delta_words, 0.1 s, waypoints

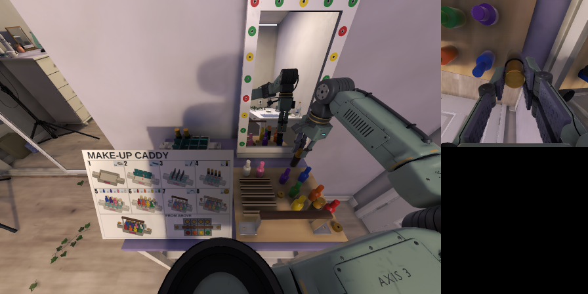R 323 422 413, 1 100 0, -25 0 97, 23. Base. Camera 554, 0 69 72, 100 0 0

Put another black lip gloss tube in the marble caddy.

R left 100 up 10 away 10 tipaway 0 close 4 B500500500
